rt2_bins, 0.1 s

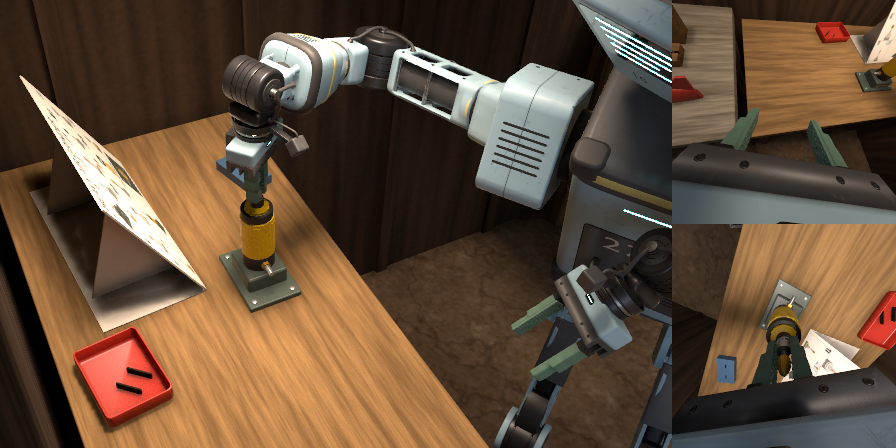R 249 -633 210, 0 -1 -100, 99 13 0, 18. L 342 -124 227, 45 -55 -70, -78 -63 -1, 68. Base. Camera 1080 -53 1078, -65 -34 -68, -49 87 4

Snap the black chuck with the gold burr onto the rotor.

0 128 128 128 128 128 128 255 128 128 128 128 128 128 97 128 128 128
